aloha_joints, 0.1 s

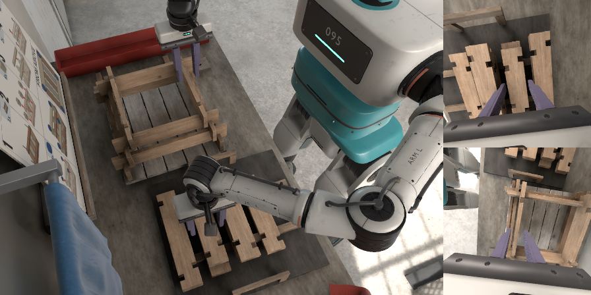R joints 117 55 -107 118 -75 88 -22, 391 -236 1006, 0 0 -100, 99 -14 0, 34. L joints 87 23 -100 78 90 -79 -46, 529 116 858, 0 0 -100, 98 -18 0, 62. Torso joints 366. Base. Camera 658 411 1709, -27 -47 -84, -87 49 1
[1.525, 0.408, -1.739, 1.361, 1.566, -1.377, -0.797, 0.48, 2.039, 0.967, -1.871, 2.061, -1.303, 1.532, -0.382, 0.27, 0.366, 0.000, 0.000, 0.000]

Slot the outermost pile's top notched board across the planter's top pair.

[1.542, 0.413, -1.727, 1.371, 1.576, -1.398, -0.794, 0.48, 2.039, 0.968, -1.871, 2.062, -1.304, 1.532, -0.381, 0.27, 0.366, 0.000, 0.000, 0.000]
